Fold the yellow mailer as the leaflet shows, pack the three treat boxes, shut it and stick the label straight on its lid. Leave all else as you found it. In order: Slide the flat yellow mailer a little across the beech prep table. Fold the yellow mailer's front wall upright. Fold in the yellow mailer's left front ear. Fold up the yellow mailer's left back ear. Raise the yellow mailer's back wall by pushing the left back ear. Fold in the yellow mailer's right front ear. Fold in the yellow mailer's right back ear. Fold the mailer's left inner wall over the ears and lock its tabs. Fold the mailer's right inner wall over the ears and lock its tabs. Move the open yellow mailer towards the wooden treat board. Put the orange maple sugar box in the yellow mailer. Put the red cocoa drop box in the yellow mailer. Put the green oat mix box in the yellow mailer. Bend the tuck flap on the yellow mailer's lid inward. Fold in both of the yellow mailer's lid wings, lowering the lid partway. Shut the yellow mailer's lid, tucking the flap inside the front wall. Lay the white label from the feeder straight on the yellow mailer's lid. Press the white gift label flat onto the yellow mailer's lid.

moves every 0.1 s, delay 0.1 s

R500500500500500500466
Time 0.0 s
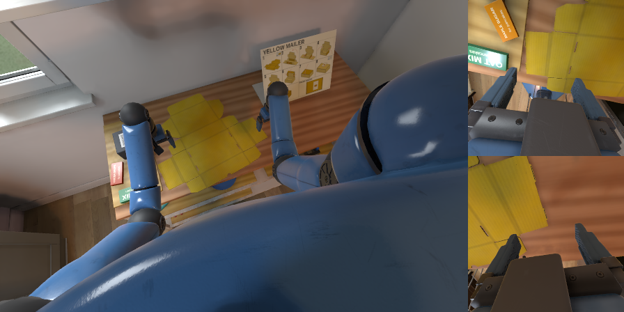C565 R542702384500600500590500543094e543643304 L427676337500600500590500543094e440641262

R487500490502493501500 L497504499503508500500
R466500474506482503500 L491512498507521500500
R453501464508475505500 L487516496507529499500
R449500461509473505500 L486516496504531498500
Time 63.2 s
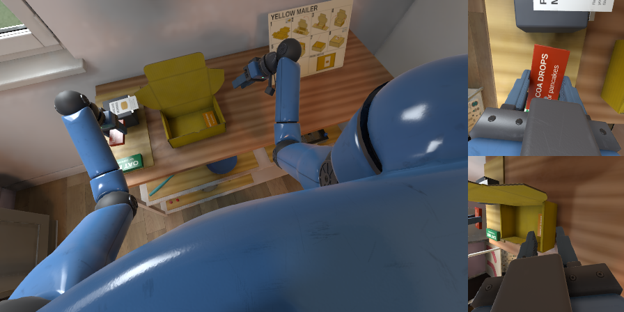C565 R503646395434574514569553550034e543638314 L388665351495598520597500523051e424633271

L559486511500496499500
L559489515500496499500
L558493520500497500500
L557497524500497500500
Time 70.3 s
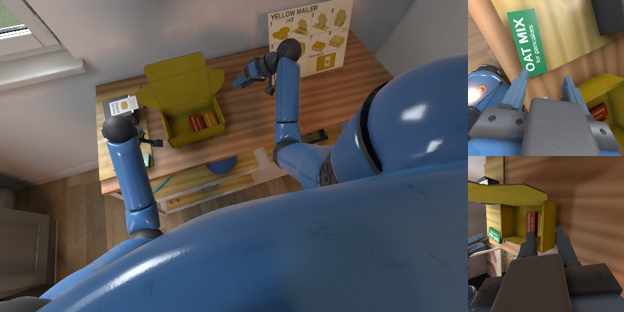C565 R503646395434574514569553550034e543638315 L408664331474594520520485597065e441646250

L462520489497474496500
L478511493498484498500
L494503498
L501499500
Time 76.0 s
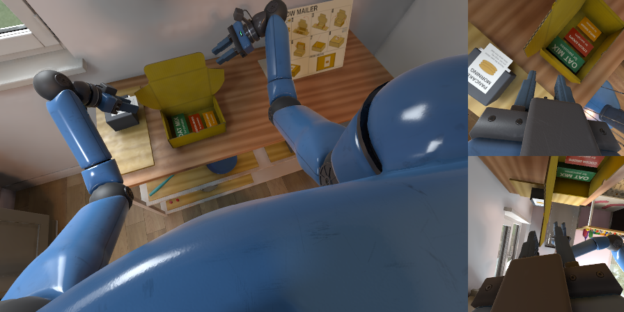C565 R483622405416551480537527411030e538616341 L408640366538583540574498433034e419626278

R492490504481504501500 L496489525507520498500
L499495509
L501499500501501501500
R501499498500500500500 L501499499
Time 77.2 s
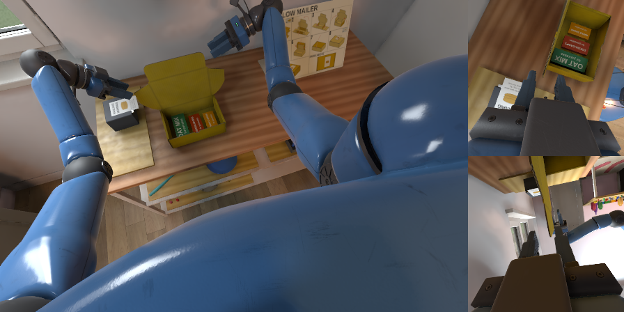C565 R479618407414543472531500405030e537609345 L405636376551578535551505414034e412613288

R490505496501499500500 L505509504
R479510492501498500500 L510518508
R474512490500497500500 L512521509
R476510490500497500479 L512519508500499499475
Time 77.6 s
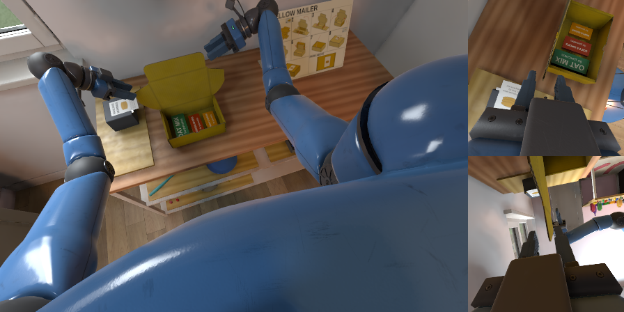C565 R475621405414543471532501405030e535611344 L407640378551578535551505414034e413613288

R487506492 L510512499498498499500
R498502494 L508504491497497499500
L505499492498497499500
hold
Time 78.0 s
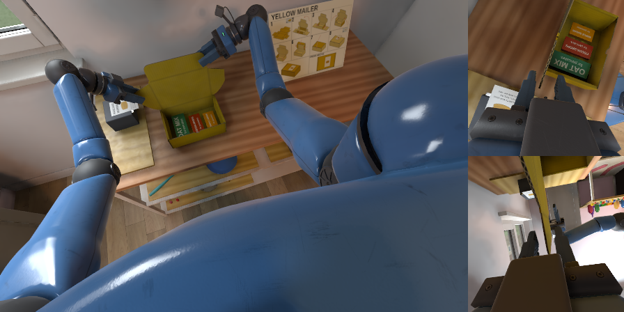C565 R468624401415543469535501406030e532613342 L412645378551579535554502416030e416616287

hold
R500500500500500500492 L499500500500500500492
hold
hold
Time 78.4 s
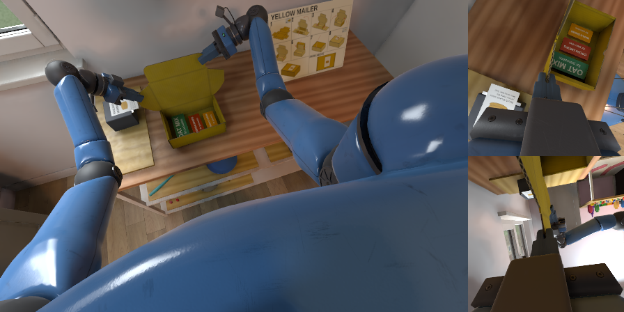C565 R469624401415543469535501406002e532613342 L412645377551578535554501416002e416616287

hold
R500499500500500500500
hold
hold
hold
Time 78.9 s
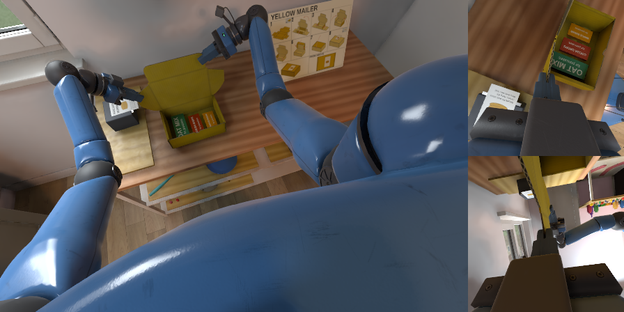C565 R468624401415543468536501407002e532613342 L412645377552578534554501416002e416616287

hold
hold
R501498499
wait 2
L500500499
R501499499503500502500
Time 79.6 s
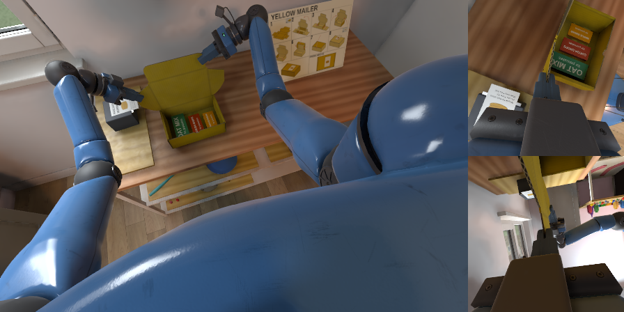C565 R469624401416543469535501406002e532613342 L412645377552578534554501416002e416616287

R502500495518500507500
R504501490533500513500
R505504487542501516500
R505506487546501518500
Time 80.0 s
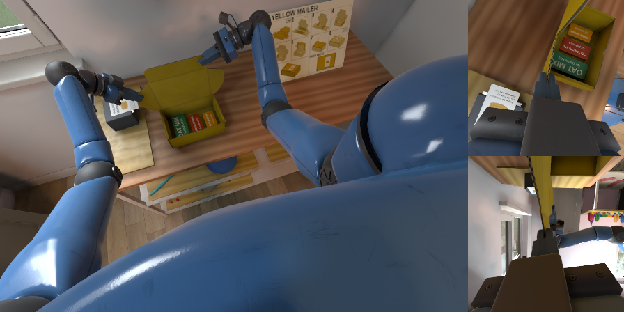C565 R470624399411541479534528410002e534621335 L412645377551578535554502416002e416617286

R504509489548500519500 L500500499499500500500
R504511491548500519500
R503512494546501518500 L500500500
R502511496543501516500
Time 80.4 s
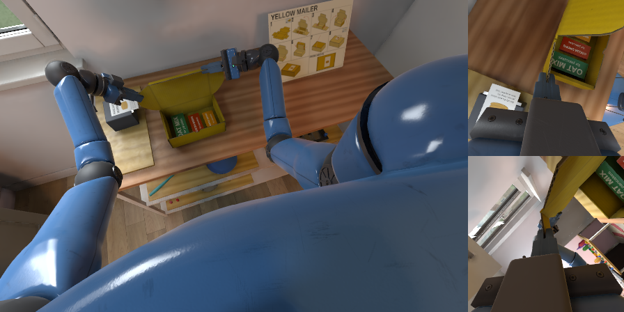C565 R471628394402521502517587454002e538637316 L412645377551579535554502416002e416617287

R501511498541501515500
R500512501540500515500
R499511503539500515500
R499509504537501514500
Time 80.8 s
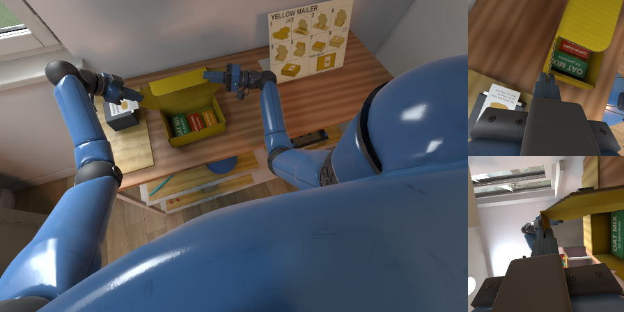C565 R472634393400493506494599514002e540640310 L412645377551579535554502416002e416617287

R498508504534501514500
R498507505531501513528
R500500501510501504500
R501493496484501494500
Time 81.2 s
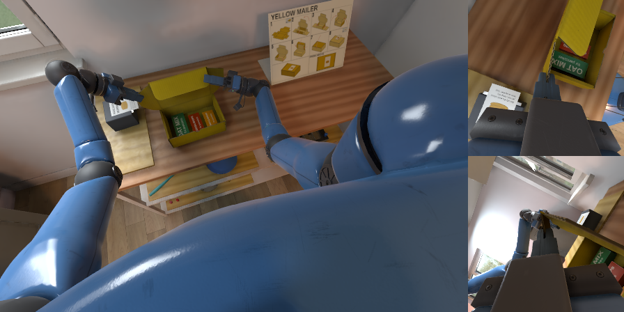C565 R471639395404472496475575561002e538634320 L412645377551579535554502416002e416617286

R502490493470501490500
R502488494465501488500
R501489496462501486500
R501489498461500486500
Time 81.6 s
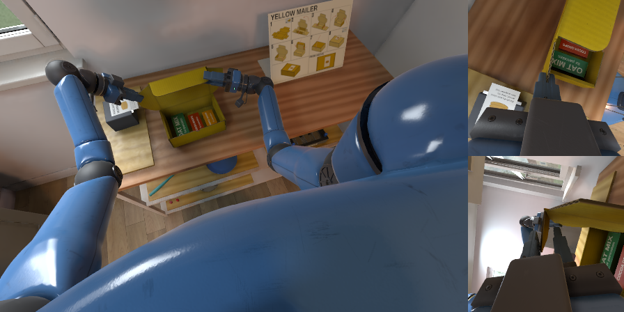C565 R471635394401487505489595528030e539640311 L412645377550579534554502416002e416617287

R500488500460500486500
R516487501468500488500
R540487499482500493504
R547491504499496496500
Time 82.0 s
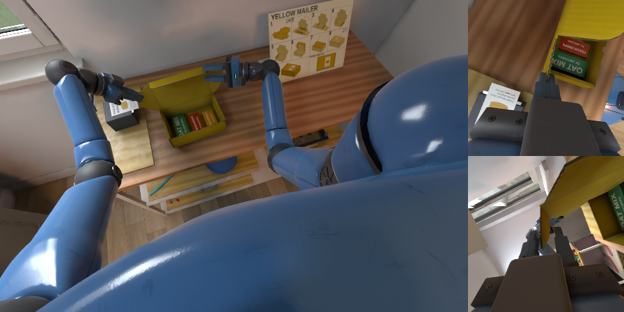C565 R477628393401514506511595470030e542639312 L412645377551579534554501416002e416616287

R537497513515489495500
R525500516528482493500
R516501513537477491500
R511502511542477490500
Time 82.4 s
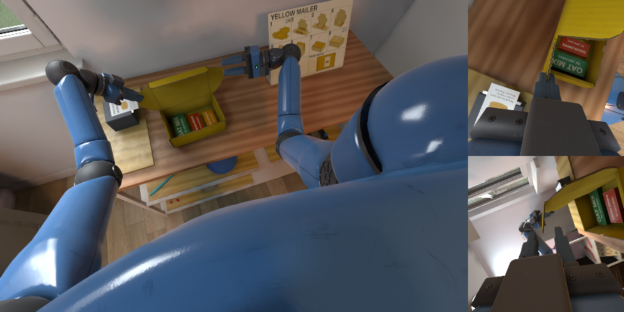C565 R492627398403523492523597501030e546629327 L412645377551579534554501416002e416616287

R510502510544480490500
R508504510546482489500
R505506512547483488500
R500509511547481487500
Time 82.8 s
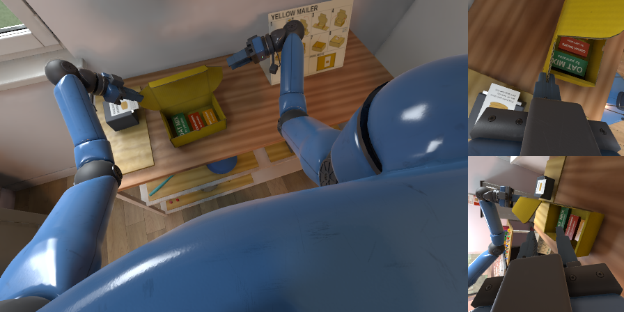C565 R496629402411544486526574562034e546624334 L412645377551579534554501416002e416616287

R495510509545477485500
R491511508542474484500
R490510508539471484500
R493507505528478488500
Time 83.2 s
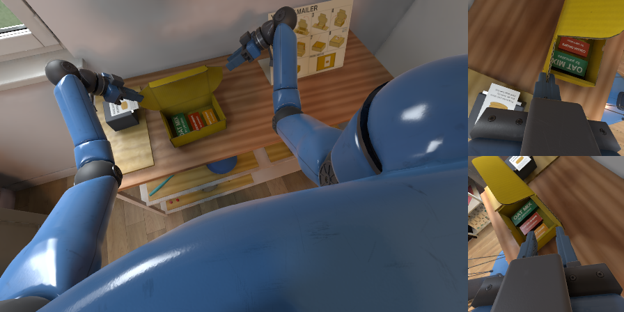C565 R494633407427568496506512599034e541623335 L412645377551579534554502416002e416616287

R498503502512490494500
hold
hold
R499500501
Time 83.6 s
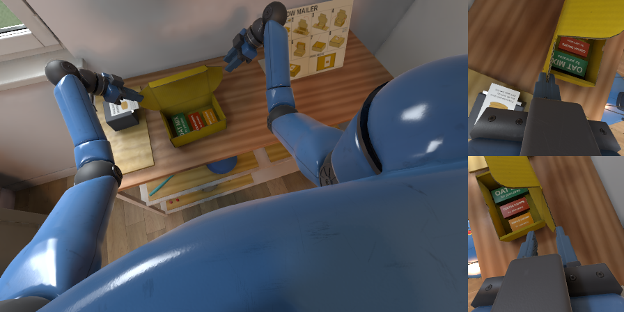C565 R493635408435576500485487598034e538622335 L412645377551579534554501416002e416616287

R496500508496496499500
R493501514493491498500
R489508510495494498500
R486516502
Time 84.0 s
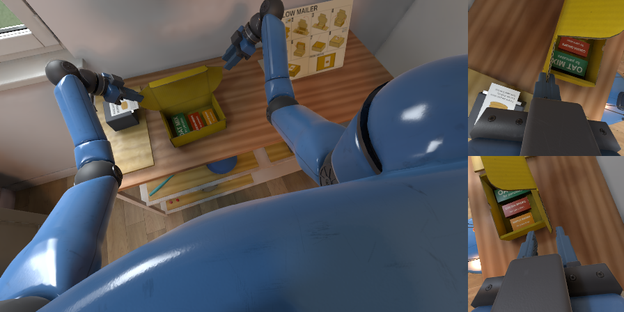C565 R491635412437577491478493597034e536615341 L412645377550579534554502416002e416616287

R484520497
R485519496500500500475
R492512493497502499500
R500503491494504497466
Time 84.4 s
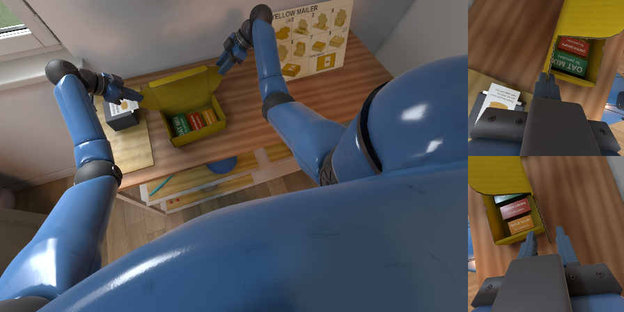C565 R484644412438577489477495597034e533615341 L412645377551579534554502416002e416616287

hold
hold
R500500499
hold
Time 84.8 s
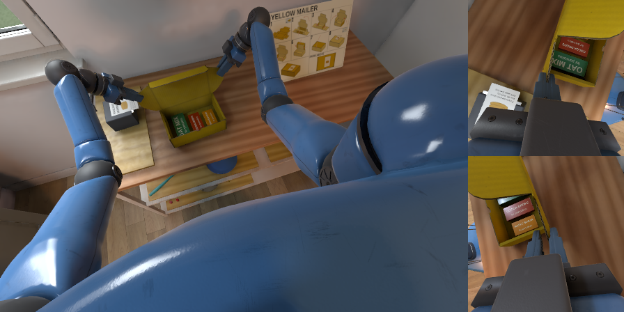C565 R484644409439578487480501598008e533616340 L412645377551579534554502416002e416616287

hold
R500500499499502500500 L501500499501498499500
R501500493501512501500 L503500497502492499500
R502501487503522502500 L505501494502486499500
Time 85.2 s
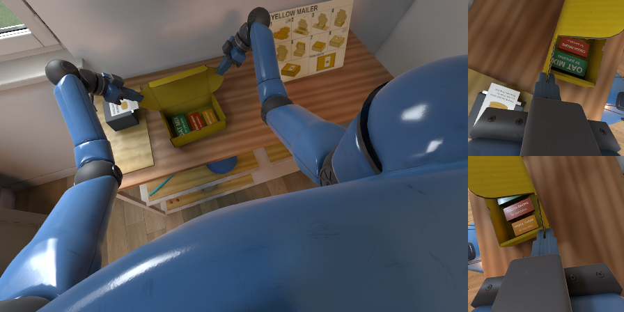C565 R484645409439578488481500598002e533617339 L412645377550579534555501417002e416617287

R502502482504528503500 L507501492503482499500
R500503480504533505500 L508501491503479500500
R497504479504536506500 L510502490503475499500
R494505479504537507500 L514503489504468499500
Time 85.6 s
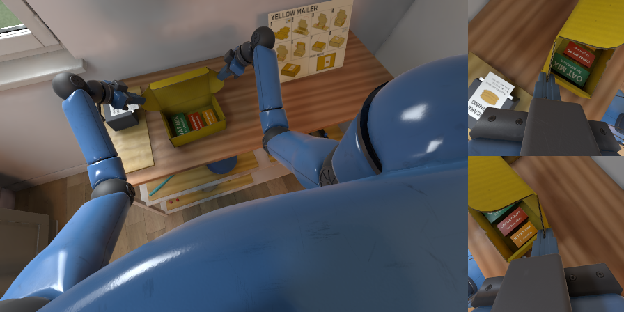C565 R485645401438575524530494595002e535638313 L415645374536577553578506437002e425632273

R493506480504537508500 L517503488505464499500
R491507481505537510500 L519504489505463498500
R490508482505536511500 L519505492506463496500
R490509484506533512500 L519506494508463495500
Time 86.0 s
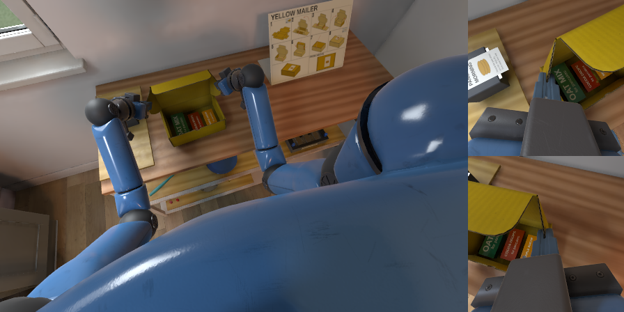C565 R483647394453566558574495567002e535646294 L421646369506570571598509482002e437642260

R492512485509526513500 L519507496509464495500
R499517486515514513500 L518508497510466495500
R504522486520504512500 L517509496513473496500
R507526487521500510500 L513513491518485501500
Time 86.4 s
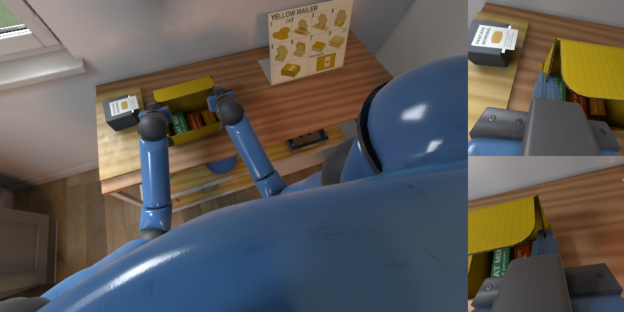C565 R481650387469546583594504533002e541649276 L429649367468558575592502539002e447646249

R507528488518498507500 L508517488520496506500
R505527490511498503500 L504521486520500509500
R502524493504499501500 L503521488518502509500
R501517497499500500500 L504522491513503507500
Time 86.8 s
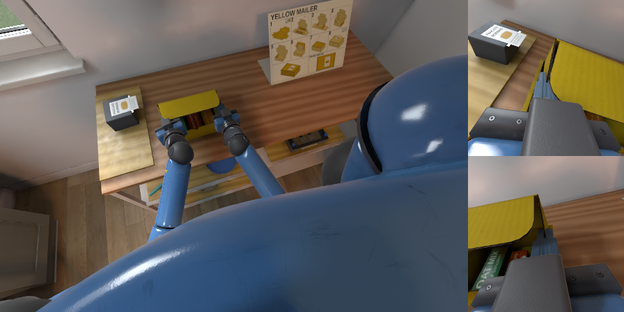C565 R483659382462513592593505537002e550649262 L433656362454529584587495549002e448649234

L504518495507502505500
L503509498
hold
hold
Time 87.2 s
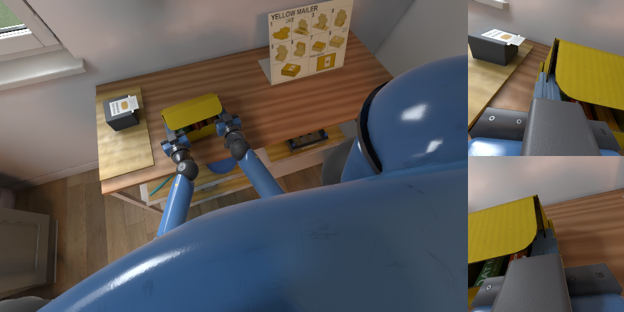C565 R484662381462512592592506538002e550649261 L435663359455514588588495546002e448650229

hold
L500500500500500500500
hold
hold
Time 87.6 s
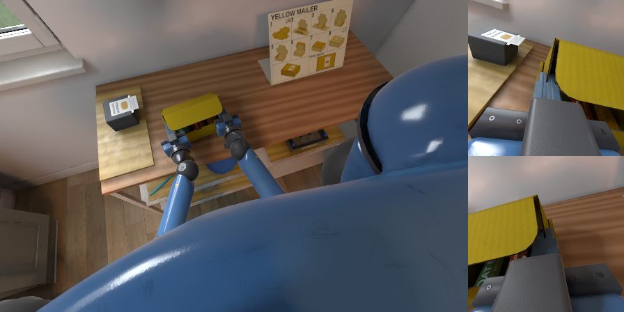C565 R484663381462512592593506537002e550649261 L435663359455514588588495546002e448650229

hold
hold
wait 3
L500499500500500500524
hold
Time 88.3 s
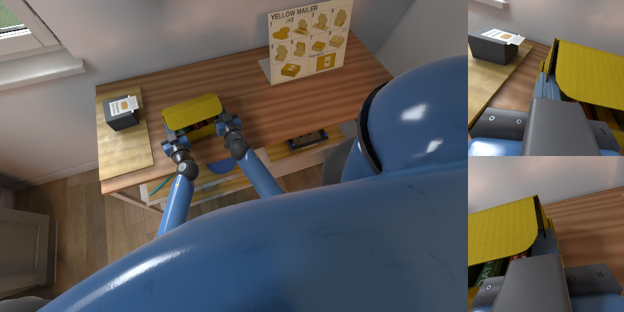C565 R484663381462513592593506537002e550649261 L435663359455514588588495546002e448650228

hold
hold
hold
L499500500
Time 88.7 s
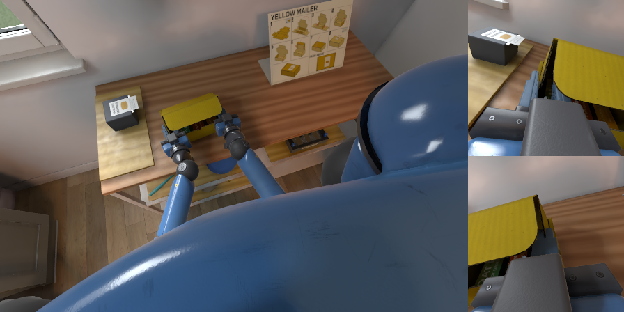C565 R484663381462513592593506537002e550649261 L435663359455514588588495546026e448650228

L500500498
L508499483
L515496466500501500500
L499489462498502501500
L477482469496503503536
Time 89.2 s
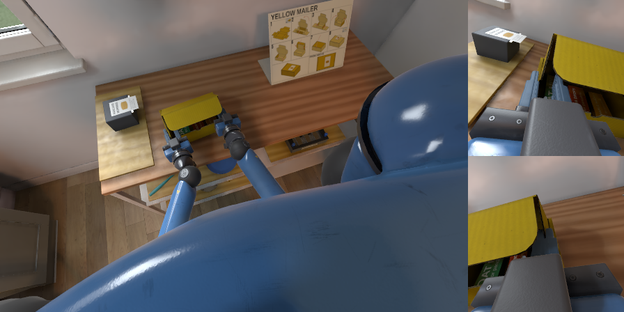C565 R484663381462513592593506538002e550649261 L438662351455515588589495546026e446650221

L474482480492507505500
L482485490489510506500
L487487495488511508500
L489487496487512509500
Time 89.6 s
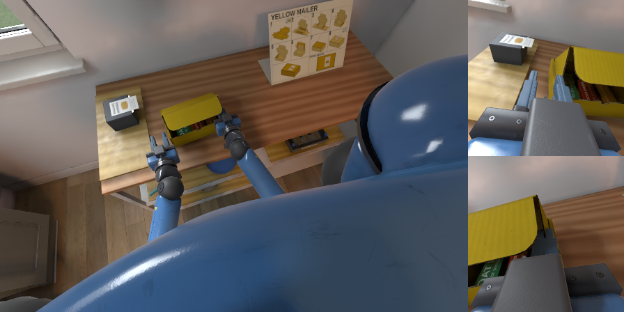C565 R484663381462513592593506537002e550649261 L430655341463522590593506537037e446648209

L492484498486513509500
L495479501485514509500
L497478503484515510500
L503476509481518512500
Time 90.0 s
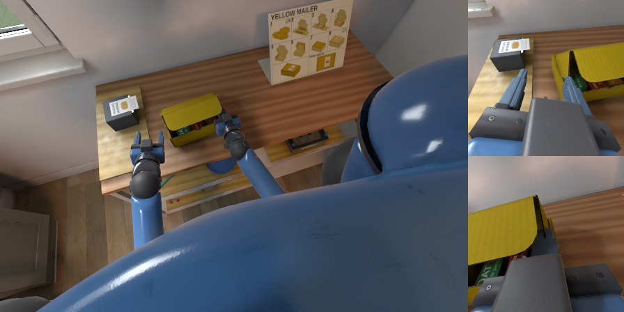C565 R484663381462513592593505538002e550649261 L425647340477538590596524515062e448649212

L512473516477521514500
L521479522475523515500
L528489525474524515500
L532498525474523516500
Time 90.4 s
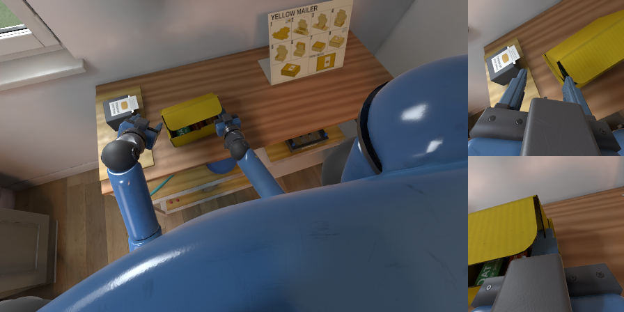C565 R484663381462513592593505538002e550649261 L430637346493562578588541475062e445649238

L534503524474523516500
L535504522479523516500
L534504521486523516500
L537506523489517512500
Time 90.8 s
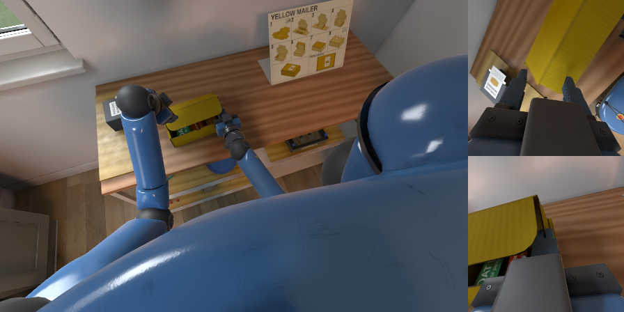C565 R484663381462513592593505538002e550649261 L445637357498586551559543432062e447639267

L541508525489509506500
L529516522490503503500
R500501500499500500524 L508526516492500501500
L497522509495499500500
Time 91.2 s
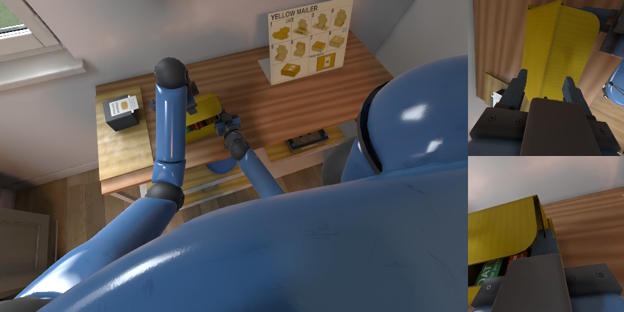C565 R483663381462513592592505538002e550649261 L460642368494593536541535416062e454630280

L496510503
L498502501500500500500
hold
hold
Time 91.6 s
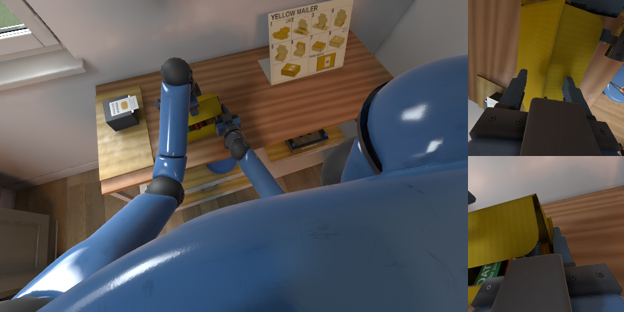C565 R484663381462514591593505538026e550649261 L460647370494595532541531415062e454629281

R500500499
R505498486
R513495467
R515494473500499499500
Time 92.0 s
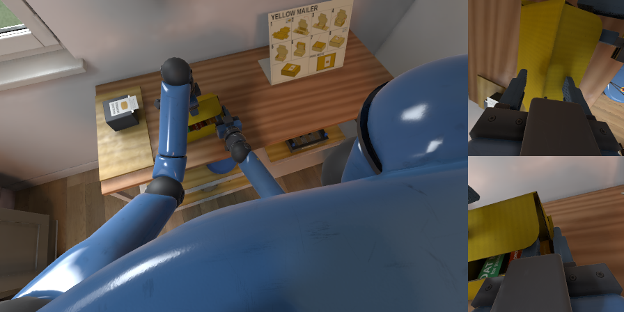C565 R486662376462514591593506537026e552649258 L460647370494595532541531414062e454629281

R512496494500498498500 L500500499
R509498508500497498500
R508500511500497498500
R508499511500497497500
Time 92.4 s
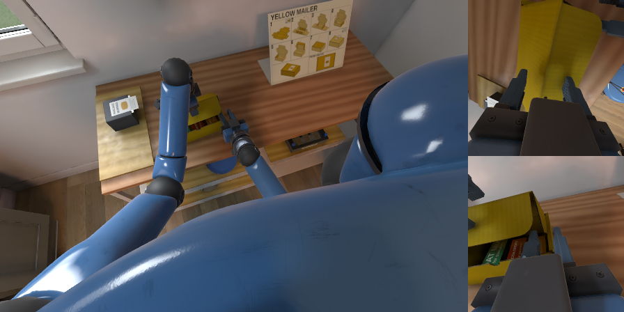C565 R491661374459515590591503541026e555647252 L460647370494595532541531415062e454629281

R509498511500497497500
R509498510500497498500
R509499509500497498500
R510499511500495495500
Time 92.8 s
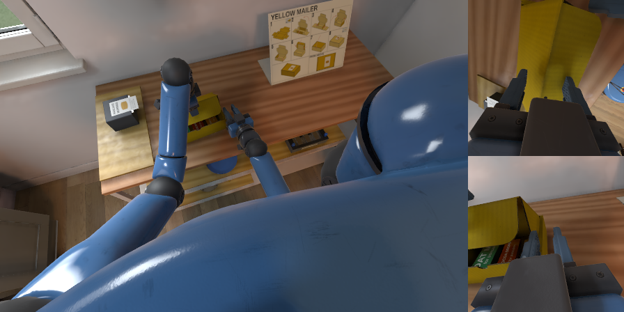C565 R495661379455517588589500545026e551648253 L460647370494595532541531415062e454629281

R510499514499491492500
R509497516499489491500
R509497516499488491500
R510498515499488491500
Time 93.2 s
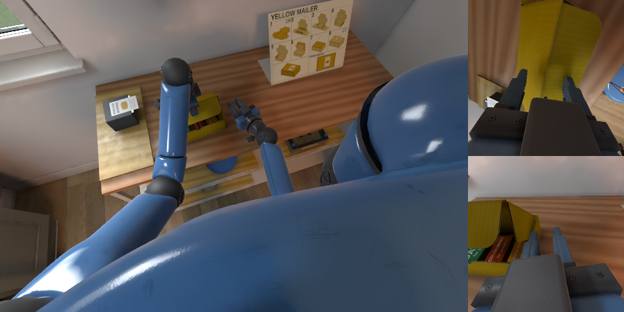C565 R499660385447524581582491557026e547649257 L460647370494595532541531415062e454629281

R509498522499485489534
R507499535499478483500
R499500544498474479500
R484502545497474478500
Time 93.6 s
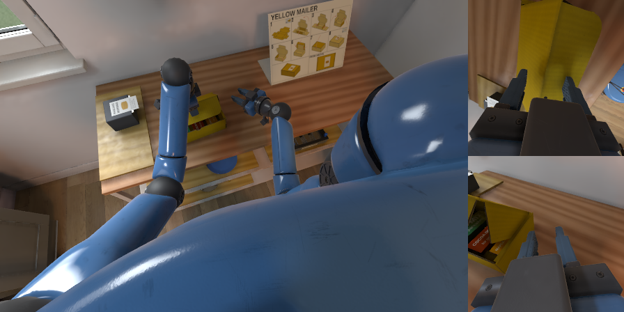C565 R502659398432537563559476577040e544649277 L460647370494595532541532415062e454629281

R472503542497474478500
R466504539497474479500
R466504534498475480500
R468505527498478482500
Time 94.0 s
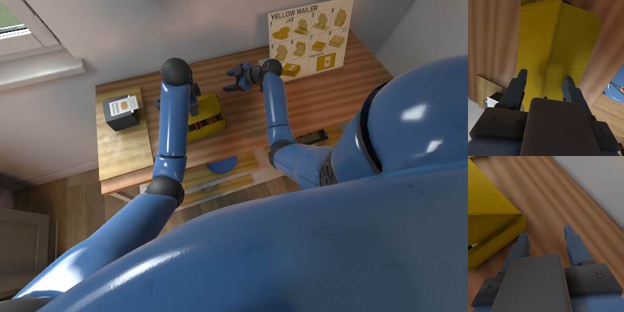C565 R490661416429562532514468594060e540638314 L460647370494595532541531415062e454629281

R471506523498481484500
R466507514501483484500
R458510504505483482500
R452512496507487484500
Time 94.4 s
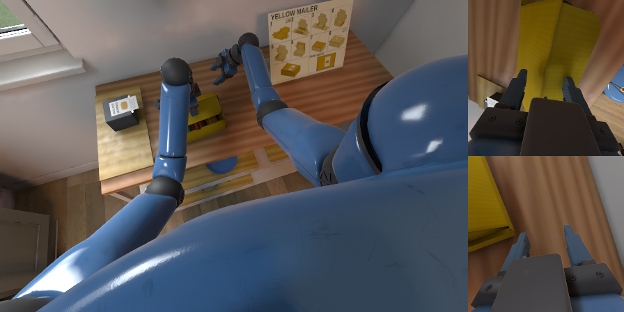C565 R472665423443581511473468591060e526615339 L460647370494595532541531415062e454629281

R450511492507494491500
R450512489507500498500
R450511487508503501500
R453512478504502502500
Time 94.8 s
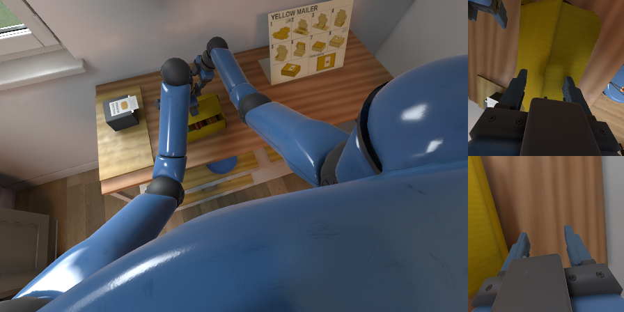C565 R452670420449584517466462586060e516612338 L460647370494595532541531415062e454629281

R459515466497499501500
R473513470495498500500
R489505487
hold
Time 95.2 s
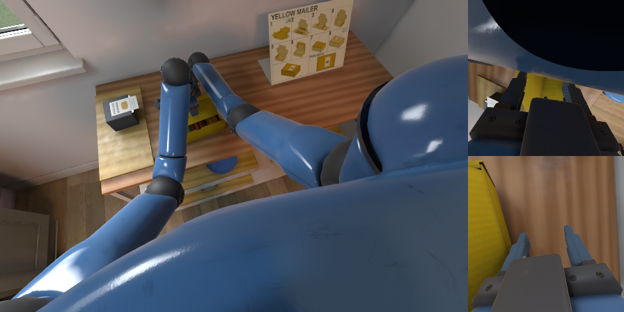C565 R437675408448584515466463586060e508616331 L460647370494595532541531415062e454629281

hold
hold
hold
R499503496498498499500 L499502502503500501500
